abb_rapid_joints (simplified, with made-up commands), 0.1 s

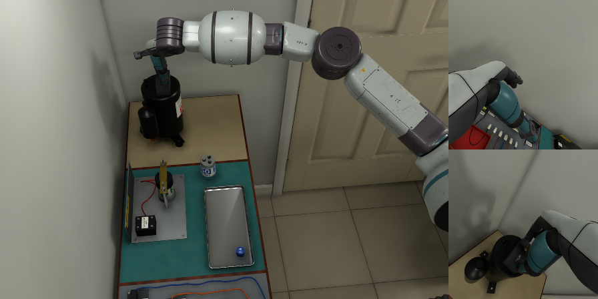R joints -22 137 45 48 87 -75 70, 920 -689 290, 1 0 -100, 35 -94 0, 23, tips 21 27 153, 23 89 155, 9 54 93. L joints 86 51 -6 124 61 -90 104, 719 280 423, 47 -77 -44, -79 -59 17, 119, tips 21 13 152, 30 -130 154, 6 -130 154. Torso joints 295. Base. Camera 717 427 1259, 0 -63 -77, -100 1 -1
T_ROB_R: MoveAbsJ [-22.4,136.5,44.6,48.3,86.7,-74.9,70.3], v10, fine, tool0;
T_ROB_R: g_MoveTo 23.5;
T_ROB_R: Set_thumb [21.2,27.4,153.2];
T_ROB_R: Set_index [22.5,88.5,154.9];
T_ROB_R: Set_middle [8.5,53.9,93.3];
T_ROB_L: MoveAbsJ [86.1,50.9,-5.5,124.3,61.1,-89.7,104.2], v10, fine, tool0;
T_ROB_L: g_MoveTo 119.0;
T_ROB_L: Set_thumb [21.4,13.5,151.9];
T_ROB_L: Set_index [29.9,-129.6,153.6];
T_ROB_L: Set_middle [5.8,-130.1,154.5];
Set_torso [295.5];
Set_base [0.0,0.0,0.0];

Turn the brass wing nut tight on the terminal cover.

T_ROB_R: MoveAbsJ [-23.1,137.1,45.1,46.8,87.5,-75.0,69.5], v60, fine, tool0;
T_ROB_R: g_MoveTo 21.6;
T_ROB_R: Set_thumb [21.3,27.3,153.2];
T_ROB_R: Set_index [19.2,84.1,154.0];
T_ROB_R: Set_middle [8.5,53.9,93.4];
Set_base [-0.4,0.0,-0.1];
